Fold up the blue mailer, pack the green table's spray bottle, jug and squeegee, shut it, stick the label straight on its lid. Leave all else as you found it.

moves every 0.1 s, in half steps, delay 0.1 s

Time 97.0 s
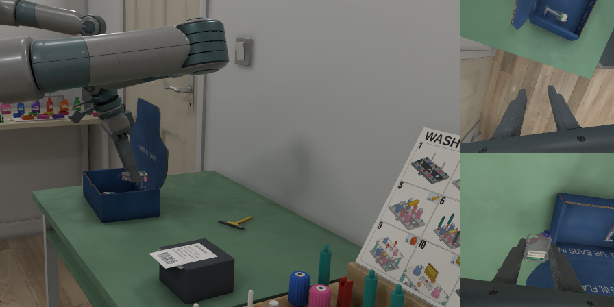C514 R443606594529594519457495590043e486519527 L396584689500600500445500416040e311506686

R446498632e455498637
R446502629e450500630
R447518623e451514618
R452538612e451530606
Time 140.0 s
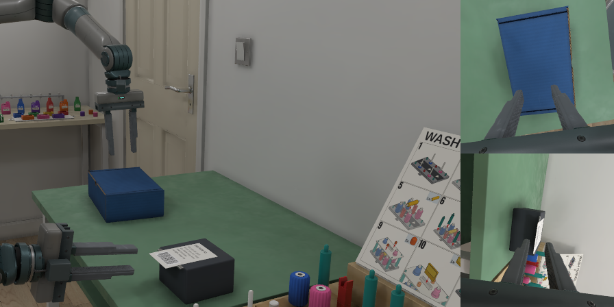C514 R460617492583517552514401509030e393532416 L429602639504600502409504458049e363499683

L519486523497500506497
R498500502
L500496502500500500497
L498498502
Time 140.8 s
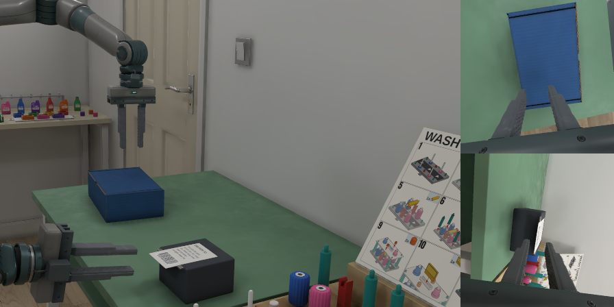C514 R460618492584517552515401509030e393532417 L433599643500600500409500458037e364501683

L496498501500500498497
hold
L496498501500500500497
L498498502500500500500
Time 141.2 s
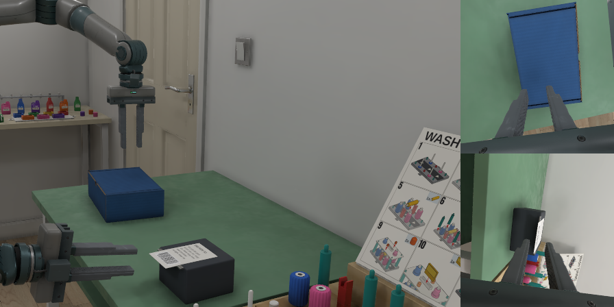C514 R460617492584517552514401509030e393532417 L433599644500600500409500458031e364501683

L498498500500500500497
hold
L498498500500500500497
hold
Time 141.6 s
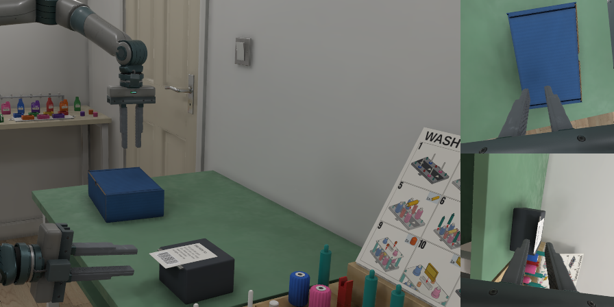C514 R460617492584517552515401509030e393532417 L433599643500600500409500458025e364501683

L498498502500500500497
hold
L496500501500500500497
hold
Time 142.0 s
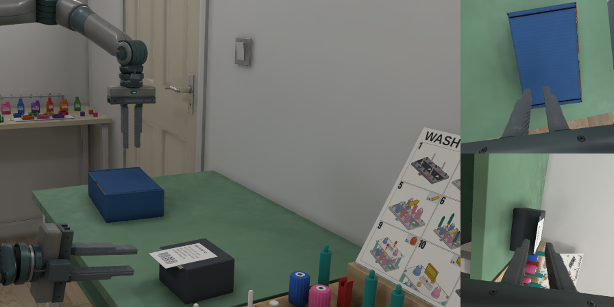C514 R460617492584517552514401509030e393532417 L433599643500600500409500458019e364501683

L496498501500500500497
L498498502e503494494
L498498500500500500497e503496494
L498498500
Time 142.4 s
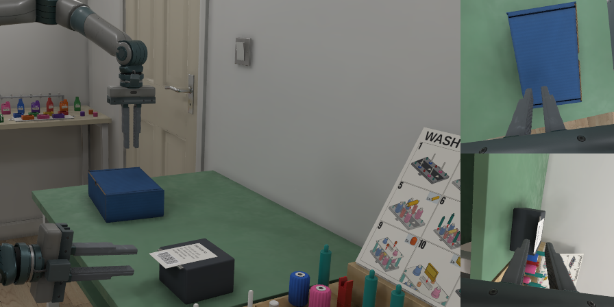C514 R460617492584517552514401509030e393532417 L433599644500600500409500458013e364501683

L498498500500500498497
hold
L498498502500500500497
hold
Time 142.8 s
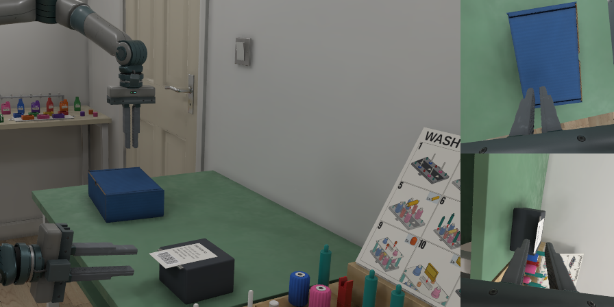C514 R460617492584517552515401509030e393532416 L433599644500600500409500458004e364500682

R505500505500500500496 L498498500498500500497
R526504516
R544508529500500500496
R555508537
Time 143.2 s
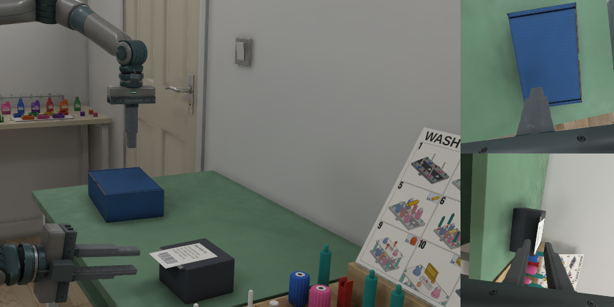C514 R462618494583517552515401509022e393532417 L433599643500600500409500458000e364500683

R555508537500500500496
R550506532
R539502524
R522500514
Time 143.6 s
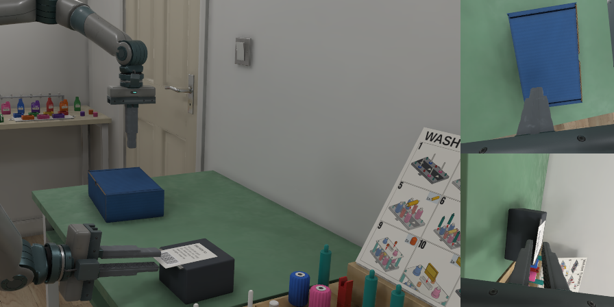C514 R472620499583517553514401509018e398536421 L434599643500600499409500458000e364500683

hold
hold
R498498502500500500496
hold
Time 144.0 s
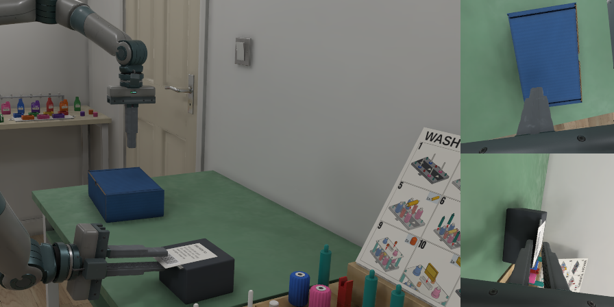C514 R474620500583517552515401509017e400537423 L433599643500600499409500458000e364500683

R498498502500500500496
hold
R498496502500500500497
hold
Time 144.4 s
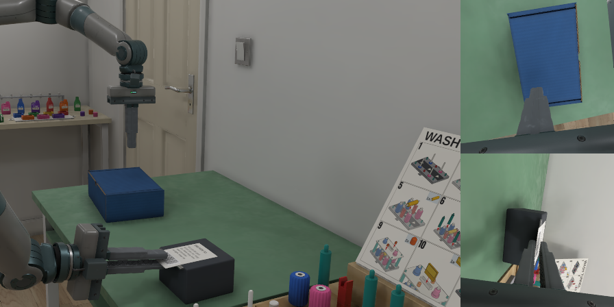C514 R474620501583517552515401509002e400537423 L433599643500600499409500458000e364500683

R498496502500500500497
hold
R498504500
hold
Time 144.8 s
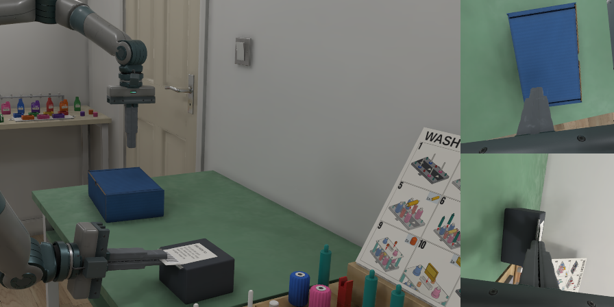C514 R474619501583516553514401509000e400537423 L433599643500600499409500458000e364500683

hold
R492488497
R487472494
R479454489
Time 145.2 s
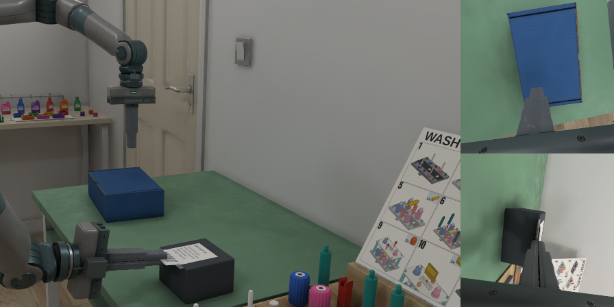C514 R474619501583517553514401509000e400537423 L434599644500600499409500458000e364501683

R470440487
R459426492
R447418504
R443432542
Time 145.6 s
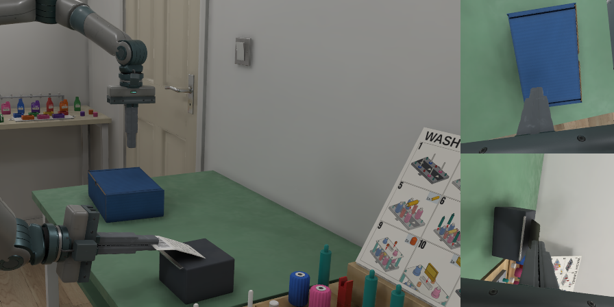C514 R469609499583518552515402509000e394531417 L433599643500600499409500458000e364500683

R443454582
R448478613500500498500e551534538
R452490626500502498500e574550560
R456496631500504500500e586560576
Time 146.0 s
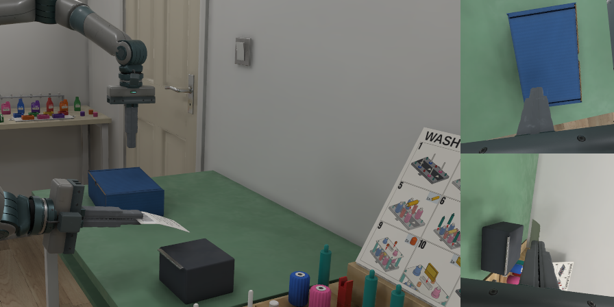C514 R460602511584517552515401509000e392529416 L433599643500600499409500458000e364501683

R454498630500504500500e588566588
R454498631500504500500
R454498629500506500500
R454498629500506500500
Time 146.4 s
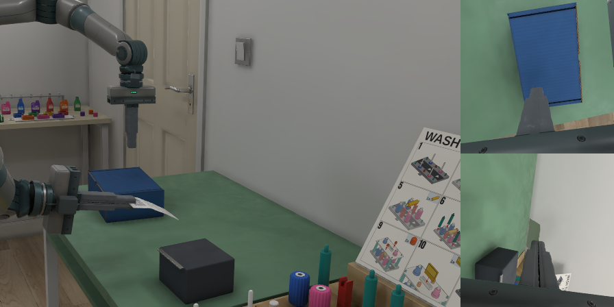C514 R453602533585517550515401508000e406540429 L434599643500600500409500458000e364500683

R454500631500506500500e571586632
R454498631e563582641
R454498631500506500500e556580648
R454498629e541580654
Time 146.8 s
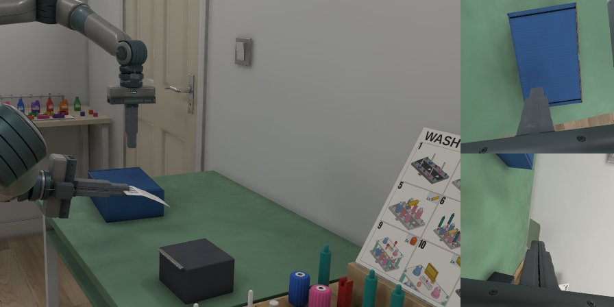C514 R446602554586517547515401508000e418554450 L433599643500600500409500458000e364500683

R454498629498506500500e531578656
R454496631498506500500e521572657
R454496631500506500500e510566659
R454498631500506500500e491572648
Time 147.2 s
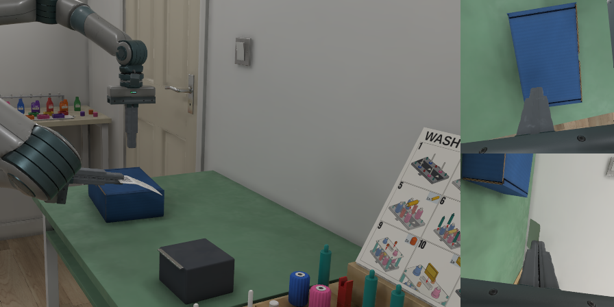C514 R439602576588517544515402508000e424567475 L433599643500600499409500458000e364500683

R454498631e464588630
R454498629500504500500e439604610
R454498629e433596607
R454498627e438574614
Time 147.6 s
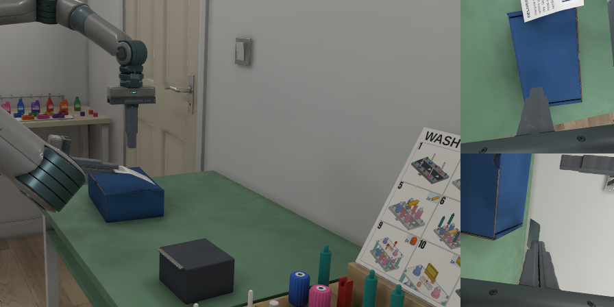C514 R432602597589518541516402508000e420581498 L433599644500600499409500458000e364500683

R456500629e436564612
R457510625e437552610
R460524615e440540600
R470542580e455528568
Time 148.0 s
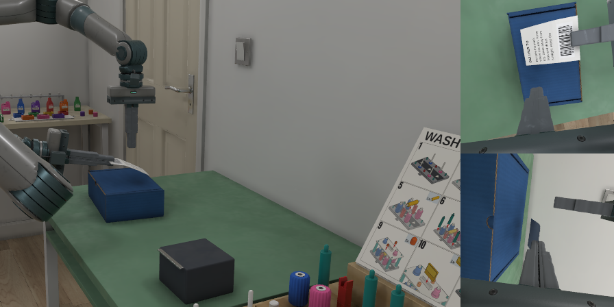C514 R425603619590517541516402508000e409593516 L433599644500600499409500458000e364500683

R479558543e467522533
R486564512e475520504
R488558498e481518493
R491538495 L498498498
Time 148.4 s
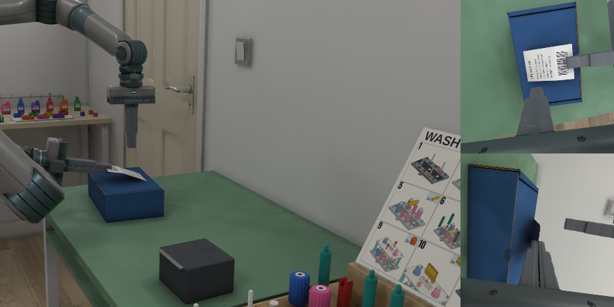C514 R422612627590517541516401507000e402597525 L433599644500600499409500458000e364500683

R495520495
hold
hold
hold
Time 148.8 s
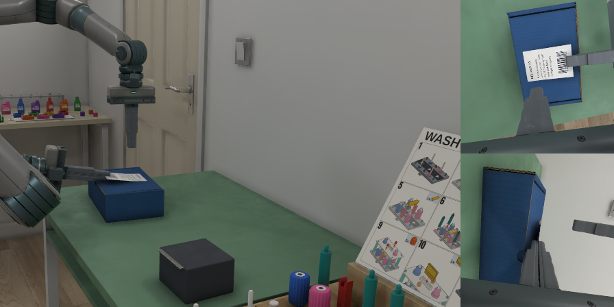C514 R421616626589517541515401507000e400599524 L433599644500600499409500458000e364500683

hold
hold
L507518481502500500500
L518538462
L522560451
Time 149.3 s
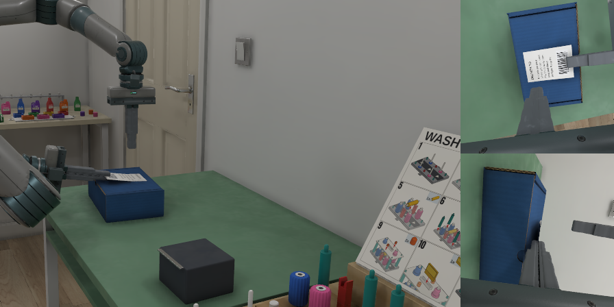C514 R421616626589517541516402508000e400599524 L434601643500600500409500458000e364501682

L524568451500502500500
L516572462e534550461
L510572473
L506562485
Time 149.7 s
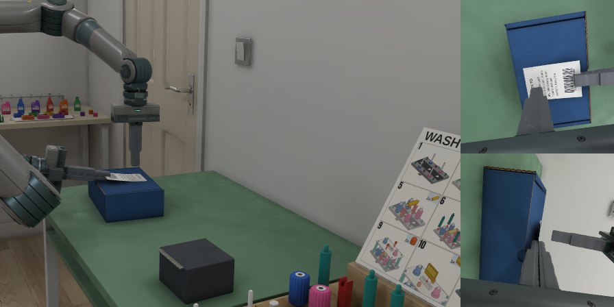C514 R421616626589517541516402508000e400599524 L438612635499600500409499459000e370508676

L502550490
L501530496
hold
hold
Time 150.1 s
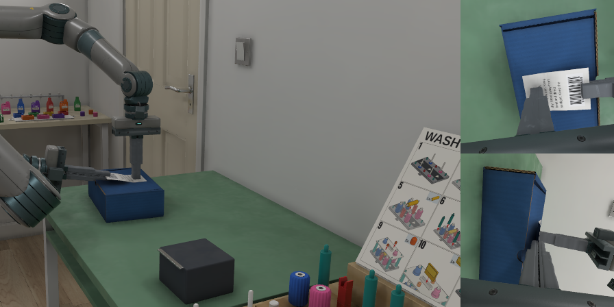C514 R421616626589517541516402507000e400599524 L438620634500600500409500459000e373514673

R498498500500500500510
R496496499500502500507
hold
R496494497500502500503
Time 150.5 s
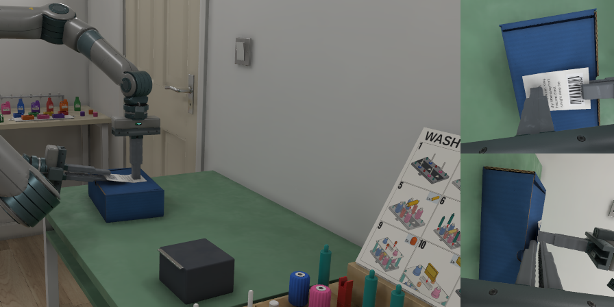C514 R421616626590517541516402507004e400599524 L438620634500600500409500459000e373514673

R493492495
R470490485
R447490476500502500506e469526491
R426490466e443546479
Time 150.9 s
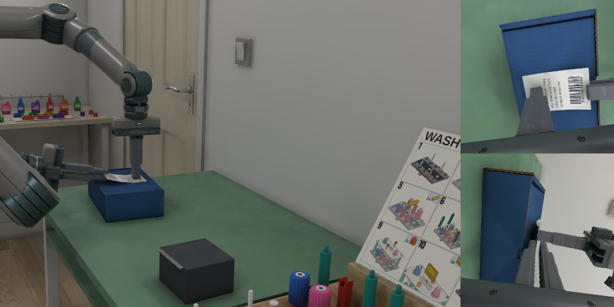C514 R418615625590518540516402507014e400599524 L438620634500600500409500459000e373514673

R419486463500500500513e420560470 L496506497500500500519
R417482461e407564461 L489506494
R417478461500500498513e397562460 L481506491500500500538
R417476463e391558461 L472506488
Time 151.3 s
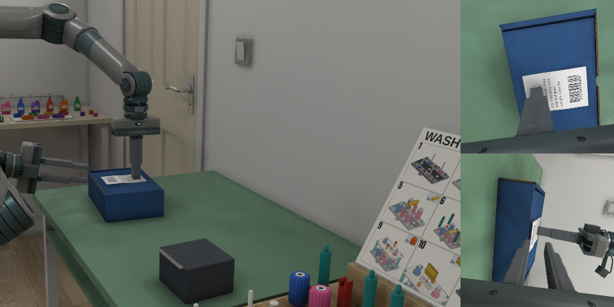C514 R405613619590518540517402508039e388608520 L438620634500600500409500459000e373514673

R423476464e390552465 L468506487500500500540
R443482473e419536473 L466506487500500502540
L472506488500500502540
L472506488500500502535
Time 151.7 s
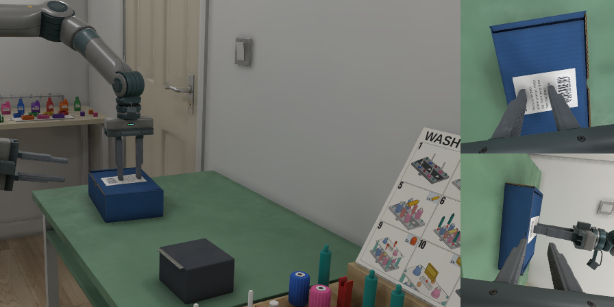C514 R394610614590518540516402508040e371617514 L433620632501600500409501459054e372513674

L473506490
L477504492
hold
hold
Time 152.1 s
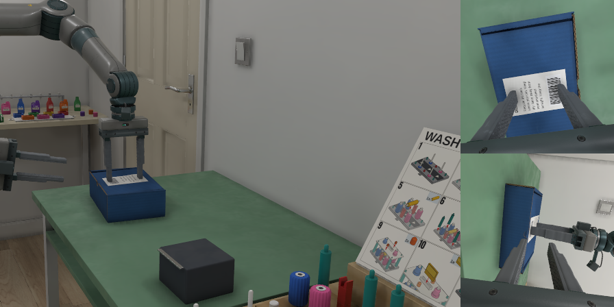C514 R393610614590517540516402507040e369618513 L431620630502600501409502459076e371511676

hold
hold
L492474499
L492444501e493464505
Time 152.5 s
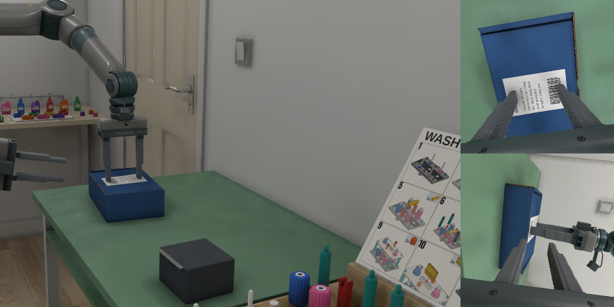C514 R393610614590517540516401507040e369618513 L430620630502600501409502459076e371511676

L491416509
L487408520
L481414533
L476424549
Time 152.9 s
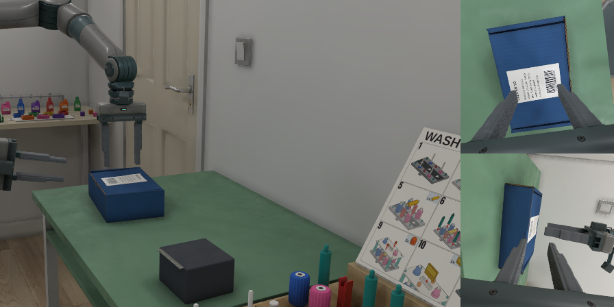C514 R393610614590517540515401507040e369618513 L429608632501600500409501459075e368504678

L471434558
L470444564e453464543
L477460547
hold
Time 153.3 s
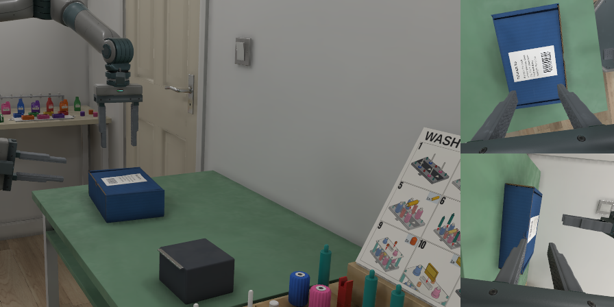C514 R393610614590517540516401507040e369618513 L424597642501600500409501459075e360497685

hold
hold
hold
hold
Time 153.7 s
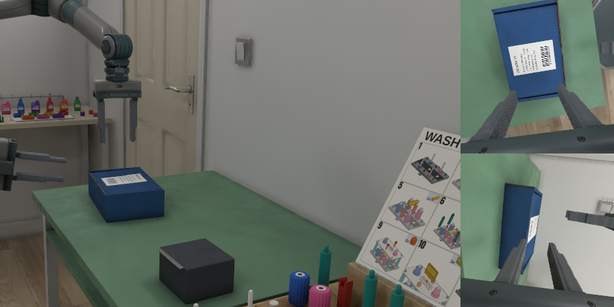C514 R393610614590517540516401507040e369618513 L424596644500600500409500459075e358495687

hold
hold
hold
hold
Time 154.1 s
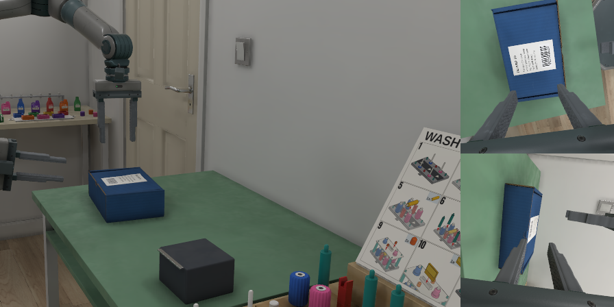C514 R393610614590517540516401507040e369618513 L423596644500600500409500459075e358495687

hold
hold
hold
hold
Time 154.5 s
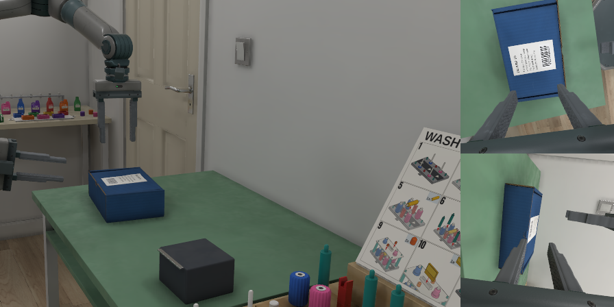C514 R393610614590517540516401507040e369618513 L423596644500600500409500459075e358495687

done
